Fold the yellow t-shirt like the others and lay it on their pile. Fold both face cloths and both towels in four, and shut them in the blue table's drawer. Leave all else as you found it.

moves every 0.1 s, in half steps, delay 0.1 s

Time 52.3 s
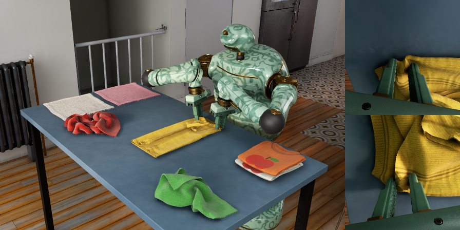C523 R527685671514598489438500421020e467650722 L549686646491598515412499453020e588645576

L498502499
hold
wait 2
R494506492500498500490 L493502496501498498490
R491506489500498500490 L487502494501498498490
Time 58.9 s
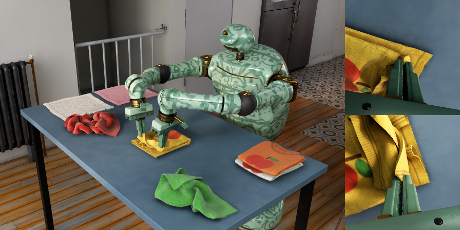C523 R464679614510598484415500447004e482634690 L485679590485598513433500426004e564633592

R500502500496496505500 L500502500495504503500
R500502500496496505500 L500502500494504504500
R498500499496496505500 L498502499496504505500
R500500500
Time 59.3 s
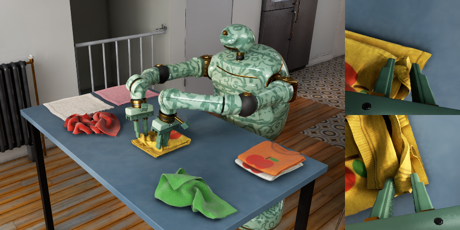C523 R463679613507598481417496445025e480635692 L484680589483598510431495428025e565634591

R500500500499498502500
L502498501
hold
L500498500497500501500
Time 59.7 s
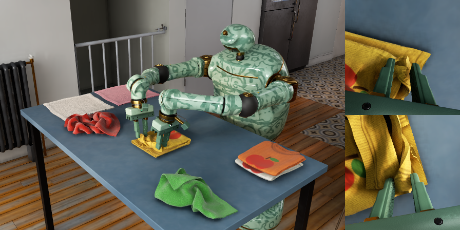C523 R463679613507598481417495444025e480635692 L484680589483598510431495428025e565634591

R495500496496498505500 L495500496494502504500
R487500489493496508500 L487500489493506508500
R478500483492492512500 L479500481490508511500
R472500476489490515500 L472498476487508513500
